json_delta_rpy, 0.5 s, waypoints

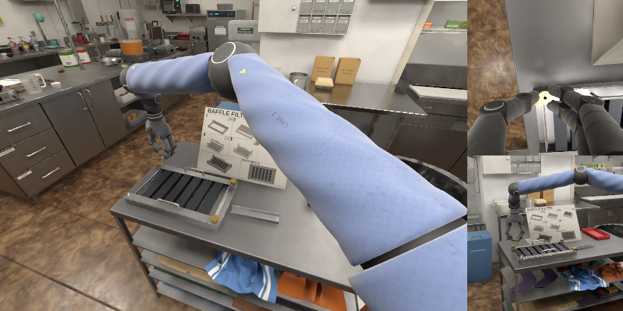R 946 183 97, 0 1 -100, -58 -81 0, 14, tips 0 -22 176, 15 14 178, -15 14 178. Head -9 35. Camera 145 -15 634, 80 -12 -58, -15 -99 0

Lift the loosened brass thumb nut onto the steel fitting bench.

{"arm": {"position": {"x": 59.2, "y": -37.6, "z": -41.0}, "rotation": {"roll": -0.5, "pitch": -0.7, "yaw": -37.7}, "grip": 0.00, "thumb": {"thumb_x": 0.0, "thumb_y": 8.9, "thumb_z": -3.2}, "index": {"index_x": 0.0, "index_y": -7.7, "index_z": -3.0}, "middle": {"middle_x": 0.0, "middle_y": -7.7, "middle_z": -2.8}}}
